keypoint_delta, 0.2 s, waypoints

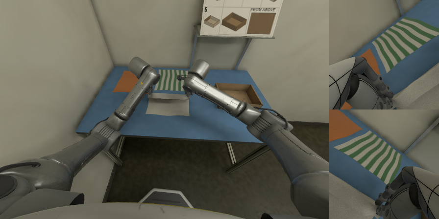R 145 518 562, -1 99 -12, 8 12 99, 0, tips 17 41 133, 26 54 136, 4 52 135, -11 51 131. L -92 518 584, -1 99 -11, -9 -11 -99, 0, tips 16 -36 133, 25 -50 134, 8 -49 134, -11 -51 131. Base. Head 5 50. Camera 1416, 0 77 64, 100 0 0

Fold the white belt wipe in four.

R498509493500496484500499483t504533483i492476489m501490494r500501500 L499509493498497484498500483t504467485i494519490m497508495 B500500500
